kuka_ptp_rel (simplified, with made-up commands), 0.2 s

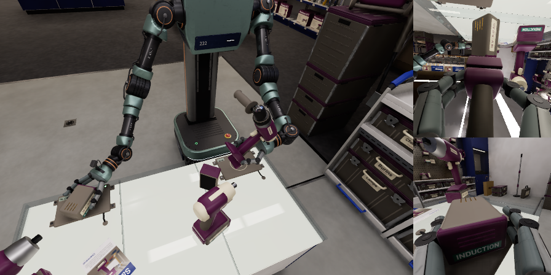R joints 10 31 37 -113 -35 -112, 515 -707 38, 69 -72 -6, -72 -69 -2, 101, tips 0 -75 146, 12 46 154, -12 41 154. L joints 38 -9 36 -101 78 -14, 599 -84 150, 6 -99 -12, 100 6 -1, 58, tips 0 40 145, 12 -35 147, -12 -35 147. Torso joints 459. Camera 1021 -396 746, -66 26 -71, 34 94 3

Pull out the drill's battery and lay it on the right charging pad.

R: GRIP(126.1)
R: SET_thumb({thumb_x 0.0, thumb_y -1.3, thumb_z -0.2})
R: SET_index({index_x 0.0, index_y 3.8, index_z -1.4})
R: SET_middle({middle_x 0.0, middle_y 5.6, middle_z -2.1})
L: PTP_REL {A1 0.05, A2 -0.02, A3 -0.12, A4 0.00, A5 -0.01, A6 -0.06}
L: GRIP(43.4)
